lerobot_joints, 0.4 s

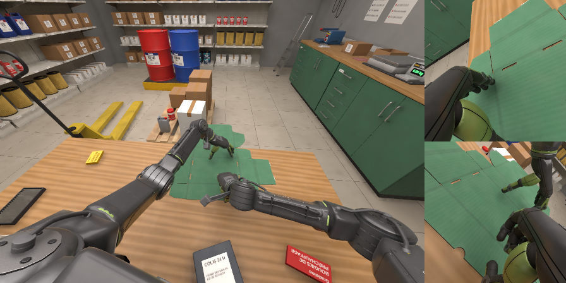R joints 61 14 -92 106 21 -70 68, 417 92 849, 8 5 -100, 85 53 9, 19, tips 16 23 106, 17 70 107, 6 44 74, -10 41 66, -21 39 59. L joints 49 12 -18 49 52 -75 -57, 622 158 826, -1 0 -100, -49 87 0, 96, tips 15 12 123, 21 -105 124, 4 -106 125, -13 -107 122, -27 -102 104. Torso joints 442. Base. Head 19 42. Camera 103 28 1418, 70 24 -67, 33 -94 0
{"right_j1.pos": 61.0, "right_j2.pos": 14.4, "right_j3.pos": -92.0, "right_j4.pos": 106.1, "right_j5.pos": 21.5, "right_j6.pos": -70.2, "right_j7.pos": 67.9, "right_grip.pos": 20, "right_thumb_x.pos": 16.4, "right_thumb_y.pos": 23.1, "right_thumb_z.pos": 106.5, "right_index_x.pos": 16.9, "right_index_y.pos": 70.2, "right_index_z.pos": 107.4, "right_middle_x.pos": 6.3, "right_middle_y.pos": 43.9, "right_middle_z.pos": 73.8, "right_ring_x.pos": -9.8, "right_ring_y.pos": 40.5, "right_ring_z.pos": 65.7, "right_little_x.pos": -21.5, "right_little_y.pos": 39.2, "right_little_z.pos": 59.0, "left_j1.pos": 49.4, "left_j2.pos": 11.7, "left_j3.pos": -18.0, "left_j4.pos": 49.4, "left_j5.pos": 52.1, "left_j6.pos": -74.9, "left_j7.pos": -57.3, "left_grip.pos": 100, "left_thumb_x.pos": 14.7, "left_thumb_y.pos": 12.5, "left_thumb_z.pos": 122.8, "left_index_x.pos": 21.3, "left_index_y.pos": -105.4, "left_index_z.pos": 124.3, "left_middle_x.pos": 3.6, "left_middle_y.pos": -106.2, "left_middle_z.pos": 125.5, "left_ring_x.pos": -12.6, "left_ring_y.pos": -107.2, "left_ring_z.pos": 121.6, "left_little_x.pos": -27.2, "left_little_y.pos": -101.6, "left_little_z.pos": 103.7, "t1.pos": 442.4, "forward.pos": 0.0, "left.pos": 0.0, "turn_left.pos": 0.0, "pan.pos": 19.1, "tilt.pos": 42.2}

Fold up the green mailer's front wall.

{"right_j1.pos": 61.0, "right_j2.pos": 14.4, "right_j3.pos": -91.9, "right_j4.pos": 105.7, "right_j5.pos": 21.8, "right_j6.pos": -69.8, "right_j7.pos": 67.7, "right_grip.pos": 19, "right_thumb_x.pos": 16.8, "right_thumb_y.pos": 23.1, "right_thumb_z.pos": 106.5, "right_index_x.pos": 17.0, "right_index_y.pos": 70.0, "right_index_z.pos": 107.3, "right_middle_x.pos": 6.3, "right_middle_y.pos": 43.9, "right_middle_z.pos": 74.8, "right_ring_x.pos": -9.8, "right_ring_y.pos": 40.5, "right_ring_z.pos": 66.6, "right_little_x.pos": -20.9, "right_little_y.pos": 39.2, "right_little_z.pos": 59.4, "left_j1.pos": 49.4, "left_j2.pos": 10.6, "left_j3.pos": -17.9, "left_j4.pos": 44.1, "left_j5.pos": 52.4, "left_j6.pos": -71.4, "left_j7.pos": -60.9, "left_grip.pos": 100, "left_thumb_x.pos": 14.8, "left_thumb_y.pos": 11.7, "left_thumb_z.pos": 123.5, "left_index_x.pos": 21.3, "left_index_y.pos": -105.4, "left_index_z.pos": 124.4, "left_middle_x.pos": 3.7, "left_middle_y.pos": -106.4, "left_middle_z.pos": 125.5, "left_ring_x.pos": -12.6, "left_ring_y.pos": -107.2, "left_ring_z.pos": 121.6, "left_little_x.pos": -28.6, "left_little_y.pos": -104.7, "left_little_z.pos": 102.0, "t1.pos": 442.3, "forward.pos": 0.1, "left.pos": 0.1, "turn_left.pos": 0.0, "pan.pos": 19.1, "tilt.pos": 42.2}
